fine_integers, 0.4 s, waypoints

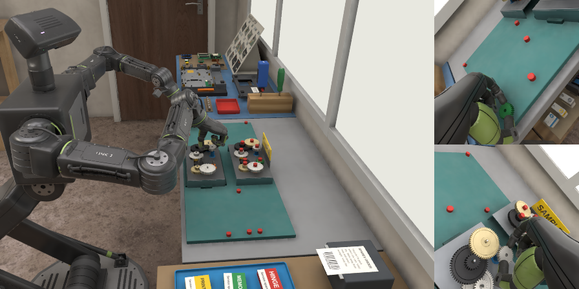R 513 29 68, -1 0 -100, 94 34 0, 12, tips 18 27 107, 18 65 108, 6 44 66, -10 42 59, -21 40 53. L 435 312 10, 0 -1 -100, -94 34 0, 11, tips 17 -28 107, 18 -64 108, 6 -44 67, -9 -41 60, -21 -40 54. Base. Camera 401 -1081 715, 10 87 -49, 99 -10 2
51289,2867,6810,-18055,-25643,18,1213,1809,2717,10672,1785,6455,10764,636,4405,6584,-995,4183,5878,-2125,4040,5336,43530,31183,1000,17963,-25689,95,1060,1739,-2821,10661,1754,-6376,10826,643,-4386,6748,-948,-4076,5980,-2100,-3956,5416,0,0,0

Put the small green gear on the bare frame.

51269,2831,5818,-17958,-25726,16,868,1707,2922,10561,1810,6190,10641,637,4405,6639,-1009,4200,5840,-2085,4090,5288,43534,31180,1256,17961,-25689,95,735,1767,-3057,10467,1783,-5978,10680,641,-4384,6682,-959,-4087,5961,-2069,-3947,5405,-23,-10,-4
